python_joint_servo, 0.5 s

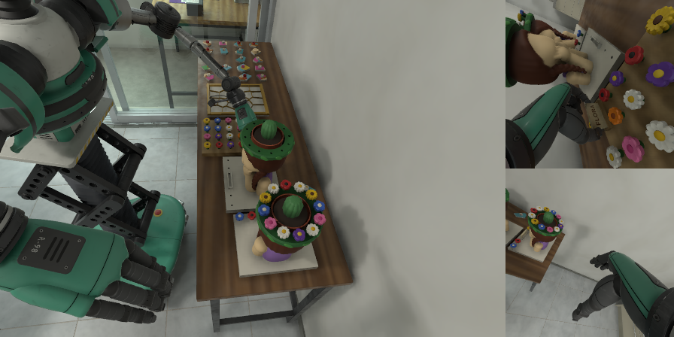R joints 2 71 47 114 79 -103 10, 367 -461 454, 0 0 -100, 100 0 0, 96, tips 15 -12 123, 21 106 124, 4 106 125, -13 107 122, -28 104 102. L joints 55 58 -79 90 92 -24 -73, 535 223 59, 48 9 -87, -18 98 0, 36, tips 15 -12 124, 15 -81 125, 6 -44 69, -10 -41 61, -21 -40 55. Torso joints 315. Base. Camera 510 -557 814, 4 63 -77, 99 6 10
right.servo_j([0.041, 1.245, 0.819, 1.990, 1.387, -1.790, 0.178])
right.gripper.move(0.096)
right.move_thumb(0.015, -0.012, 0.123)
right.move_index(0.021, 0.106, 0.124)
right.move_middle(0.004, 0.106, 0.125)
right.move_ring(-0.013, 0.107, 0.122)
right.move_little(-0.028, 0.104, 0.102)
left.servo_j([0.955, 1.020, -1.386, 1.569, 1.610, -0.418, -1.274])
left.gripper.move(0.036)
left.move_thumb(0.015, -0.012, 0.124)
left.move_index(0.015, -0.081, 0.125)
left.move_middle(0.006, -0.044, 0.069)
left.move_ring(-0.010, -0.041, 0.061)
left.move_little(-0.021, -0.040, 0.055)
torso.move(0.315)
base.move(0.000, 0.000, 0.000)

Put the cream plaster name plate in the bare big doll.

right.servo_j([0.042, 1.245, 0.820, 1.989, 1.388, -1.791, 0.177])
left.servo_j([1.066, 1.110, -1.439, 1.797, 1.365, -0.477, -0.930])
left.gripper.move(0.021)
left.move_thumb(0.016, -0.027, 0.122)
left.move_index(0.016, -0.066, 0.123)
left.move_middle(0.006, -0.044, 0.063)
left.move_ring(-0.010, -0.042, 0.057)
left.move_little(-0.021, -0.041, 0.051)
